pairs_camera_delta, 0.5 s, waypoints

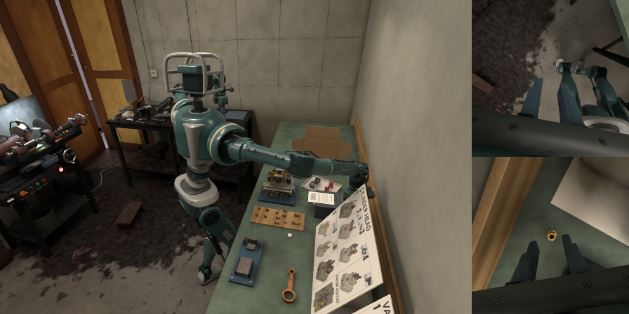R 520 244 1139, 13 94 32, -91 24 -33, 36. L -83 -264 1625, 6 86 51, 44 43 -79, 24. Base. Camera 882, -6 -86 -51

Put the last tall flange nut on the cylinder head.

R: position x=+3 y=+43 z=+24 rotation rx=+0.1 ry=+0.0 rz=-0.3 | L: position x=+0 y=+0 z=+0 | base forward=+0 left=+0 turn_left=+0.0
